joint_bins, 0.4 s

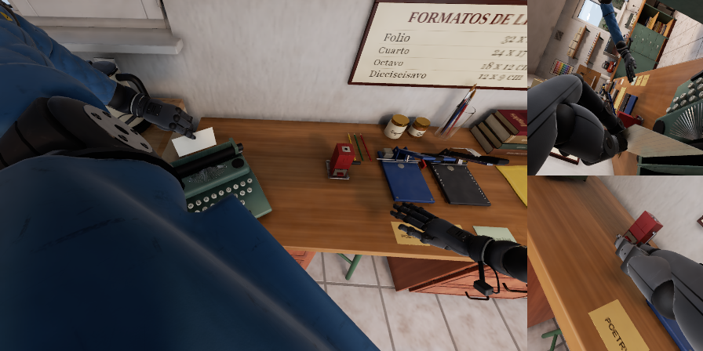R joints 79 7 -148 43 -151 -39 -117, 562 -63 856, 4 19 -98, 18 96 19, 28, tips 58 103 74, 33 142 97, 6 153 102, -22 144 97. L joints 29 105 -91 80 22 75 7, 242 581 1023, 57 -22 -79, -24 88 -42, 0, tips 17 -39 123, 24 -49 124, 6 -45 64, -14 -43 56. Torso joints 480. Camera 77 59 1476, 40 45 -80, 75 -66 0

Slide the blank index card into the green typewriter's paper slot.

128 128 128 128 128 128 128 74 128 128 128 128 128 128 128 128 128 128 128 128 128 127 127 128 129 127 127 1 128 128 128 128 128 128 128 128 128 128 128 128 128
